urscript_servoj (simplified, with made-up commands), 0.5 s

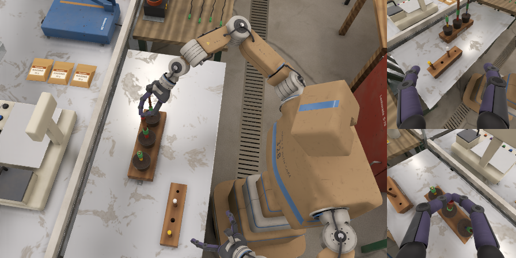R joints 124 46 -113 89 -45 8 -159, 595 -265 294, 64 35 -68, 50 -87 2, 0, tips 0 -6 146, 0 6 147. L joints 77 64 -40 130 -70 11 -167, 391 190 284, 40 -68 -61, -86 -51 0, 126, tips 0 75 146, 0 -74 147. Torso joints 459. Base. Camera 520 392 1387, -9 -46 -88, -99 12 4
right: servoj([2.1685, 0.7971, -1.9710, 1.5458, -0.7861, 0.1478, -2.7786])
right: rq_move(255)
right: set_thumb([0.000, -0.006, 0.146])
right: set_index([0.000, 0.006, 0.147])
left: servoj([1.3435, 1.1129, -0.6938, 2.2745, -1.2206, 0.1963, -2.9094])
left: rq_move(0)
left: set_thumb([0.000, 0.075, 0.146])
left: set_index([0.000, -0.074, 0.147])
set_torso([0.459])
set_base([0.000, 0.000, 0.0000])

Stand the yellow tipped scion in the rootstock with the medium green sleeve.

right: servoj([2.1964, 0.6711, -1.9041, 1.6153, -0.8604, 0.0965, -2.6119])
right: rq_move(178)
right: set_thumb([0.000, -0.028, 0.146])
right: set_index([0.000, 0.027, 0.146])
left: servoj([1.3458, 1.1157, -0.6910, 2.2811, -1.2206, 0.1985, -2.9036])
set_base([0.000, 0.000, -0.0001])
